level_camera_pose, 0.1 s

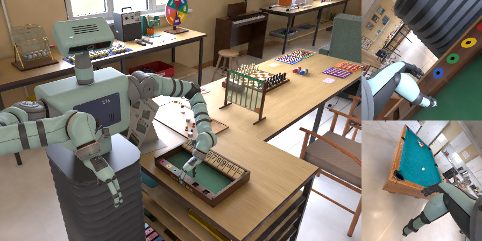R -192 592 628, 0 100 0, 67 0 -74, 81, tips 13 -10 103, 20 89 104, 5 90 105. L 43 930 1081, 0 100 0, 73 0 68, 62, tips 13 -2 105, 20 -77 105, 6 -76 106. Base. Camera 973, 1 50 87, 100 -1 0
R452648407500600500567500426081t500500500i500500500m500500500 L511732520500600500573500568062t500500500i500500500m500500500 B500500500

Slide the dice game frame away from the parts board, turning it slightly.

L511735520500600500573500568062
